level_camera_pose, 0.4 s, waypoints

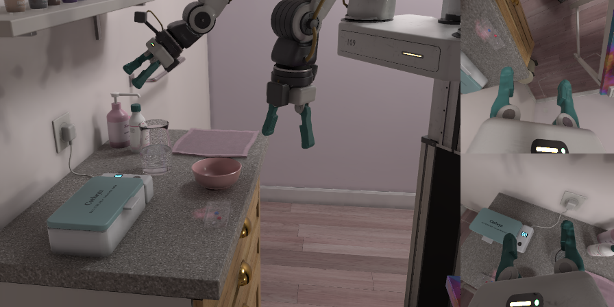R -222 241 1149, -77 60 -20, -38 -18 91, 72. L 92 290 856, -6 100 1, 72 5 -70, 72. Camera 510, -1 35 94, 100 3 0
R445560537423560480462482591072 L523573464494600501572505430072

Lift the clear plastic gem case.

R450569532423533446438475574072 L510586473489599501587510452072
